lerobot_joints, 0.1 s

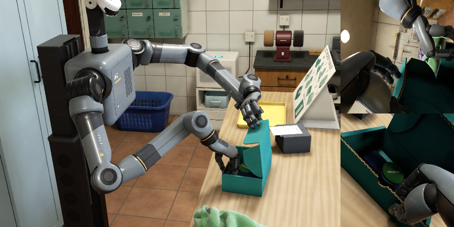R joints 16 32 -35 120 14 -84 43, 528 -121 887, -3 0 -100, 99 11 -3, 0, tips 17 39 123, 24 54 125, 6 51 123, -13 47 120. L joints 65 53 -80 85 0 33 31, 632 -27 1028, 54 -60 -59, 39 80 -45, 56, tips 19 -11 124, 27 -84 125, 6 -84 124, -13 -41 63. Torso joints 658. Base. Camera 703 -1454 1688, -25 89 -39, 97 24 -5
{"right_j1.pos": 16.4, "right_j2.pos": 31.9, "right_j3.pos": -34.9, "right_j4.pos": 120.1, "right_j5.pos": 13.8, "right_j6.pos": -84.4, "right_j7.pos": 42.7, "right_grip.pos": 0, "right_thumb_x.pos": 17.0, "right_thumb_y.pos": 39.5, "right_thumb_z.pos": 122.7, "right_index_x.pos": 24.1, "right_index_y.pos": 53.9, "right_index_z.pos": 125.1, "right_middle_x.pos": 5.6, "right_middle_y.pos": 50.9, "right_middle_z.pos": 123.4, "right_ring_x.pos": -12.6, "right_ring_y.pos": 47.2, "right_ring_z.pos": 119.9, "left_j1.pos": 65.3, "left_j2.pos": 53.3, "left_j3.pos": -79.6, "left_j4.pos": 85.2, "left_j5.pos": 0.5, "left_j6.pos": 32.5, "left_j7.pos": 30.5, "left_grip.pos": 59, "left_thumb_x.pos": 18.6, "left_thumb_y.pos": -11.3, "left_thumb_z.pos": 123.9, "left_index_x.pos": 27.0, "left_index_y.pos": -84.5, "left_index_z.pos": 124.8, "left_middle_x.pos": 5.6, "left_middle_y.pos": -83.6, "left_middle_z.pos": 124.5, "left_ring_x.pos": -13.2, "left_ring_y.pos": -40.9, "left_ring_z.pos": 63.0, "t1.pos": 657.6, "forward.pos": 0.0, "left.pos": 0.0, "turn_left.pos": 0.0}

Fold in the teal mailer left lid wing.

{"right_j1.pos": 15.9, "right_j2.pos": 31.6, "right_j3.pos": -35.7, "right_j4.pos": 118.3, "right_j5.pos": 13.9, "right_j6.pos": -83.3, "right_j7.pos": 42.7, "right_grip.pos": 0, "right_thumb_x.pos": 21.9, "right_thumb_y.pos": 72.0, "right_thumb_z.pos": 105.7, "right_index_x.pos": 22.1, "right_index_y.pos": 32.0, "right_index_z.pos": 114.3, "right_middle_x.pos": 5.6, "right_middle_y.pos": 43.1, "right_middle_z.pos": 119.6, "right_ring_x.pos": -12.8, "right_ring_y.pos": 43.6, "right_ring_z.pos": 118.2, "left_j1.pos": 66.2, "left_j2.pos": 53.8, "left_j3.pos": -80.8, "left_j4.pos": 87.3, "left_j5.pos": -2.4, "left_j6.pos": 26.7, "left_j7.pos": 30.0, "left_grip.pos": 59, "left_thumb_x.pos": 16.9, "left_thumb_y.pos": -9.4, "left_thumb_z.pos": 123.9, "left_index_x.pos": 27.2, "left_index_y.pos": -82.5, "left_index_z.pos": 124.9, "left_middle_x.pos": 5.6, "left_middle_y.pos": -82.8, "left_middle_z.pos": 124.4, "left_ring_x.pos": -13.3, "left_ring_y.pos": -40.9, "left_ring_z.pos": 64.2, "t1.pos": 656.4, "forward.pos": 0.0, "left.pos": 0.0, "turn_left.pos": 0.0}
